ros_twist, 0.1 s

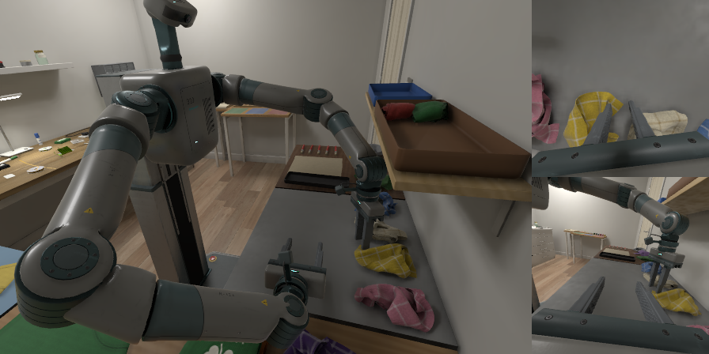R 521 -242 888, 0 98 -22, 100 0 1, 72. L 688 -65 784, 2 -4 -100, -38 93 -5, 39. Camera 591 -769 1377, -27 85 -46, 96 28 -5

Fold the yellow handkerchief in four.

right_twist: {linear: {x: 0.000, y: 0.000, z: 0.000}, angular: {x: 0.00, y: 0.00, z: 0.00}}
right_gripper: {position: 0.072}
left_twist: {linear: {x: 0.000, y: -0.007, z: -0.017}, angular: {x: 0.00, y: 0.00, z: 0.00}}
left_gripper: {position: 0.036}
